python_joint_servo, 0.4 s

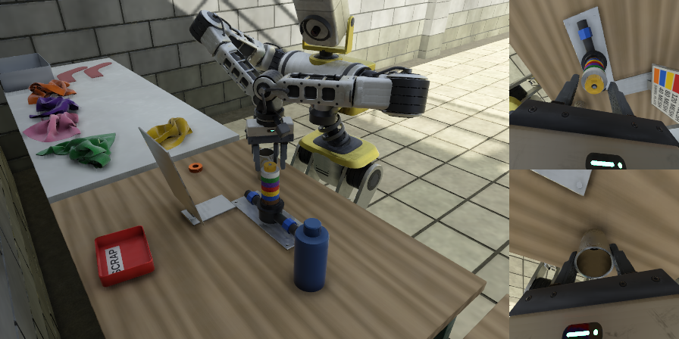R joints 123 11 -121 127 -74 53 -110, 275 -27 71, 0 0 -100, 52 -85 0, 56. L joints 113 40 -102 107 108 -88 -60, 412 143 174, 0 0 -100, 82 -58 0, 54. Torso joints 392. Base. Camera 965 749 644, -55 -66 -51, -76 65 -3
right.servo_j([2.150, 0.183, -2.119, 2.212, -1.288, 0.923, -1.921])
right.gripper.move(0.056)
left.servo_j([1.973, 0.691, -1.778, 1.869, 1.879, -1.534, -1.046])
left.gripper.move(0.054)
torso.move(0.392)
base.move(0.000, 0.000, 0.000)

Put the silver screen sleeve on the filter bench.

right.servo_j([2.149, 0.182, -2.121, 2.213, -1.291, 0.921, -1.918])
right.gripper.move(0.083)
left.servo_j([1.976, 0.688, -1.774, 1.864, 1.883, -1.540, -1.047])
left.gripper.move(0.012)
